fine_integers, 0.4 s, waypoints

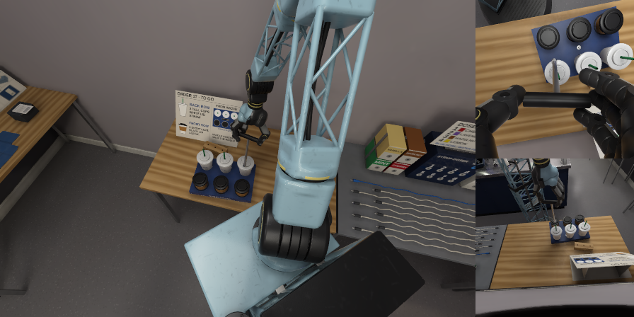R 500 -174 402, -4 12 -99, 83 56 3, 84, tips 0 -51 176, 30 40 177, 0 56 178, -30 39 177. Base. Camera 0 169 1177, 47 -26 -84, -49 -87 0
50044,-17358,40217,-14334,-26880,-1280,8431,0,-5143,17614,3034,3950,17746,0,5618,17831,-3034,3946,17749,0,0,0

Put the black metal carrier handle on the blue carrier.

53897,-6372,41060,-11276,-29264,-416,6956,0,-3814,17503,3034,3996,17745,0,3821,17723,-3034,3910,17743,-4,1,4
